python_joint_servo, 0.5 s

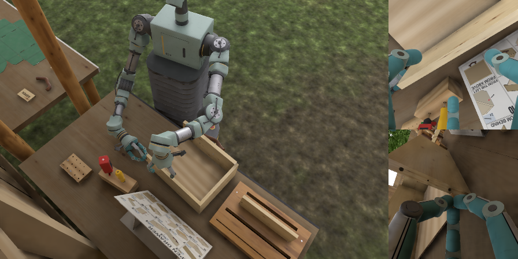R joints 30 11 -28 67 116 -60 113, 584 40 804, 31 93 -17, -5 -16 -99, 1, tips 0 -7 145, 7 4 145, -9 5 145. L joints 79 20 -57 56 115 -136 -31, 644 209 956, 1 0 -100, 37 93 0, 89, tips 0 53 147, 45 -26 146, -45 -26 147. Torso joints 352. Base. Camera 1057 527 2141, -48 -20 -86, -42 91 2
right.servo_j([0.519, 0.184, -0.495, 1.169, 2.019, -1.042, 1.976])
right.gripper.move(0.001)
right.move_thumb(0.000, -0.007, 0.145)
right.move_index(0.007, 0.004, 0.145)
right.move_middle(-0.009, 0.005, 0.145)
left.servo_j([1.380, 0.348, -0.997, 0.982, 2.009, -2.373, -0.550])
left.gripper.move(0.089)
left.move_thumb(0.000, 0.053, 0.147)
left.move_index(0.045, -0.026, 0.146)
left.move_middle(-0.045, -0.026, 0.147)
torso.move(0.352)
base.move(0.000, 0.000, 0.000)

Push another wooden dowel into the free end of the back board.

right.servo_j([0.520, 0.183, -0.496, 1.168, 2.016, -1.040, 1.977])
right.gripper.move(0.000)
right.move_thumb(-0.001, -0.001, 0.142)
right.move_index(-0.003, 0.000, 0.140)
right.move_middle(0.001, 0.000, 0.140)
left.servo_j([1.321, 0.318, -0.911, 1.033, 1.986, -2.451, -1.126])
left.move_thumb(0.000, 0.054, 0.146)
left.move_index(0.046, -0.026, 0.146)
